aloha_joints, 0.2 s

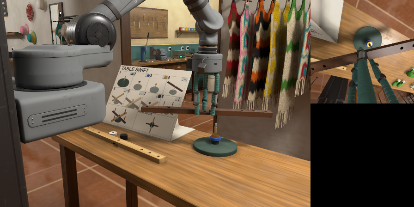R joints -21 36 43 95 -13 50 -94, 595 -42 148, -1 1 -100, 91 -40 -1, 46. Torso joints 890. Base. Camera -197 -560 400, 70 67 -24, 69 -72 -1
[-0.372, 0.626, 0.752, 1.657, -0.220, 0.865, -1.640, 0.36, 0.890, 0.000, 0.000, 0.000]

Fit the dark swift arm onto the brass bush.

[-0.285, 0.563, 0.828, 1.528, -0.233, 0.918, -1.742, 0.29, 0.890, 0.000, 0.000, 0.000]
